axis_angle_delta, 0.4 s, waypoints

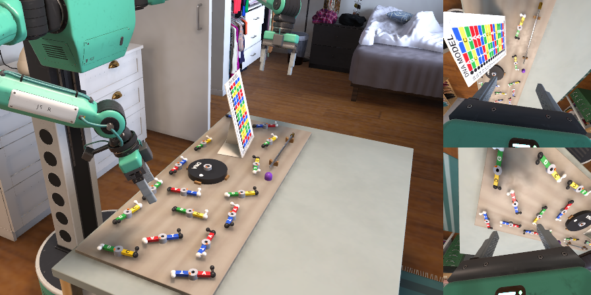R 537 -379 188, 31 23 -92, -59 81 0, 85. L 653 233 337, 0 -28 -96, 100 2 -1, 87. Base. Camera 1040 -1094 770, -35 81 -48, 91 41 3

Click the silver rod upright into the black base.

right position: -0.1 -0.2 -7.4; rotation: 0.11 0.28 -0.95 0.5; gripper: 2.1
left position: 1.8 1.5 -8.8; rotation: 1.00 -0.01 -0.05 16.9; gripper: 3.0
base: 0.0 0.0 0.0
